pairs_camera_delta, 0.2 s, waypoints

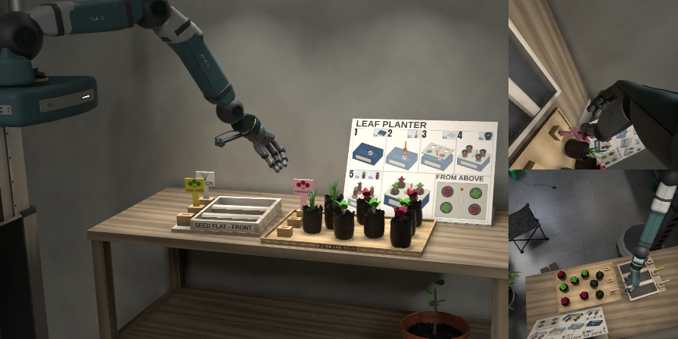R 70 -10 2145, 51 86 5, 37 -28 89, 24, tips 15 27 124, 22 67 125, 4 66 125. Base. Camera 634, -4 -97 -22

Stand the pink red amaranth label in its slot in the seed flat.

position x=+0 y=+0 z=+0 rotation rx=+0.1 ry=-0.1 rz=+0.0 grip=+1 thumb thumb_x=+0 thumb_y=+0 thumb_z=+0 index index_x=+0 index_y=+0 index_z=+0 middle middle_x=+0 middle_y=+0 middle_z=+0 | base forward=+57 left=+0 turn_left=+0.0
